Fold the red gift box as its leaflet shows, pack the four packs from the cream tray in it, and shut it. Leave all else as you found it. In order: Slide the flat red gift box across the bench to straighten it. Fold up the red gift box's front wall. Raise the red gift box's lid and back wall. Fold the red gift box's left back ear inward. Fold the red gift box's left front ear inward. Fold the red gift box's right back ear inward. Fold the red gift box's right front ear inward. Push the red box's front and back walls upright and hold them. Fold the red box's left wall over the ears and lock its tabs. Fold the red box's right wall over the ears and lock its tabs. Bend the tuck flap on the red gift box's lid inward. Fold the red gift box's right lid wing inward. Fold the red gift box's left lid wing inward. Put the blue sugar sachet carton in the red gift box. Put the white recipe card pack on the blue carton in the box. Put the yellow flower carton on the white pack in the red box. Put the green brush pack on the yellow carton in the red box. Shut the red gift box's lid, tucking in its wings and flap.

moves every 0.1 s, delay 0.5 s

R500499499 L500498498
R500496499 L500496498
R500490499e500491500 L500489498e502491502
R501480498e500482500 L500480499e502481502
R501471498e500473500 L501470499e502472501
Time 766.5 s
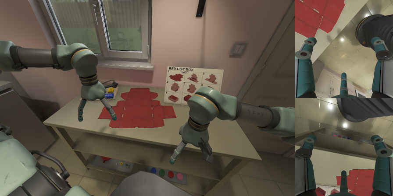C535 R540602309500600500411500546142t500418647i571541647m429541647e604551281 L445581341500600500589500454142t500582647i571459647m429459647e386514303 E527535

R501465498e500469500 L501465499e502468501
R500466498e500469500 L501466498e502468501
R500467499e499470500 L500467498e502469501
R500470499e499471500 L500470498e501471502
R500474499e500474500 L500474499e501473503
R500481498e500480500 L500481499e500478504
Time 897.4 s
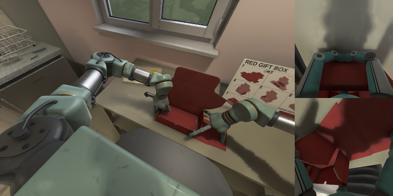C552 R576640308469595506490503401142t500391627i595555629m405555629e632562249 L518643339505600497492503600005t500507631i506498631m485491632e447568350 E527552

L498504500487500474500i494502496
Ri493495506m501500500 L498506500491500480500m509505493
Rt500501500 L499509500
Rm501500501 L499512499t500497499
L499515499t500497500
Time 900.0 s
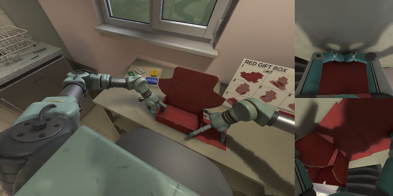C552 R577640309469595506491504401142t500390627i595555629m404556628e632562250 L519646340552582476500528596010t500508630i506498631m479487633e421582341 E527552

Rt500499499i493495506 Lt500496499
L499503499498500499500t500499501i497500499m509506497
L499501501498501498500t500515510i512492509m497499506
Ri494495506 L500499502t500532515i529482514m486493510
Rt500498499 L500497502499500500500t500539514i533479514m481490510
L499497501t500536509i536478509m479489508
Rm499500500 L498499499500500503500t500534504i534481505m488493504
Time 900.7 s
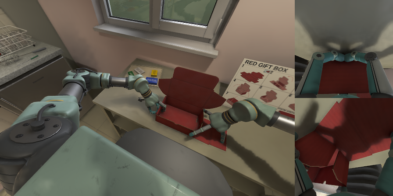C552 R576640309468595507491504401142t500392627i595555628m405555629e632562249 L519646340551583477500527596010t500508631i506498631m479487633e421581341 E527552

L498500498501500506500t500531501i533484501
L499500498503500511500t500524499i529488500
Rm501499501 L499497497506500517500t500517498i525491499
Ri494496506 L500489497509500522500t500504501i503504501m504502499
Rm501498501 L501477497512500525500t500492502i490512500m509505499
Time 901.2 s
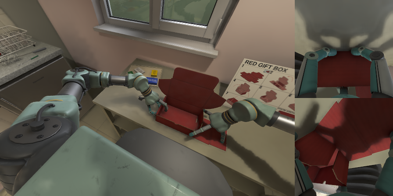C552 R576640309469595506490504401142t500391627i595555629m405555629e632562250 L520642341552582476501528596064t500536644i529479644m458476646e421579342 E527552

Rm501498501 L502462498513500526500t500485502i480515498m513507498
Rt500500499 L501450499512499523500i484510498
L499444500509499517500t500500501i505497501m493496501
Rt500500499 L503449497510505511500
Rt500499499 L514463491513516505500i509495501
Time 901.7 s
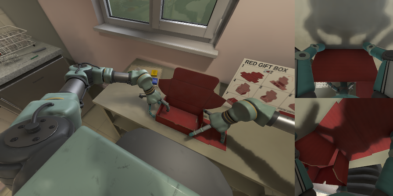C552 R576640308469595506490503401142t500391627i596556628m404556628e632562249 L519640340537591481497522598094t500558644i550470646m458476646e430573346 E527552

Ri493494507m500500499 L525477485517527502500t500501500
L533486481520533501500m498499500
R501502499502498501500m498501498 L536489479522536500500
R503499501500496497500t500498499 L537490478522537500500
R510496501499493494500m496503496 L535496480521535500500
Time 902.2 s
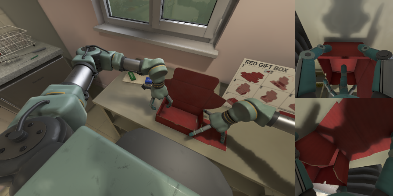C552 R576640308468595506490504401142t500393628i596556628m405554629e632562249 L519623340514599495495506600081t500550646i542476647m459476647e443556351 E527552

R519493500500491491500 L531505482519532500500
R529491496500491491500i497497503m498502498 L523520486515525500500e537500495
R537491491501491491500i503502497 L514535490
R542492487500497491500i505504495 L506547494
R546494483499506491500i505504495 L501554497
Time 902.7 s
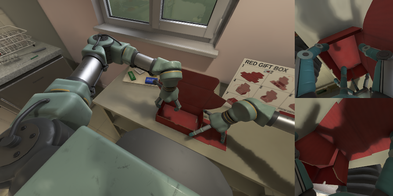C552 R576640308470595505492503400142t500391627i593554631m406554630e631561251 L531618334515598515537481591084t500550646i543475647m457475647e460548352 E527552

R549495479498518491500t500501500 L499551499
R550495476497529491500i502502498m501499501 L498541499
R550496474496536491500i501501499 L499532499
R550496472496540490500 L499525499
R550497472496542490500t500499500 L499519499
